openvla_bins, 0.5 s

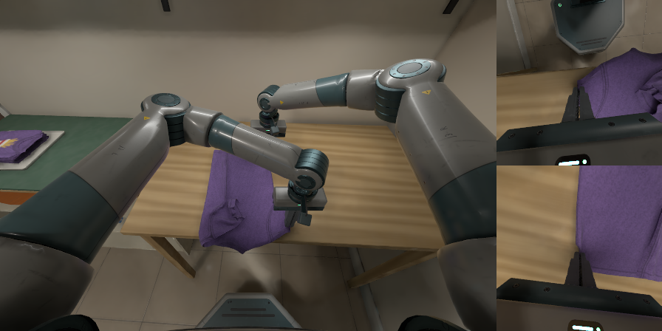R 72 -44 788, 0 66 75, -100 -1 0, 3. L 131 181 586, 0 67 75, -100 0 0, 4. Base. Head 0 48. Camera 573, 0 -67 -75

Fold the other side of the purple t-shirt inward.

127 127 128 128 128 128 4 127 127 128 128 129 128 0 128 128 128 128 128
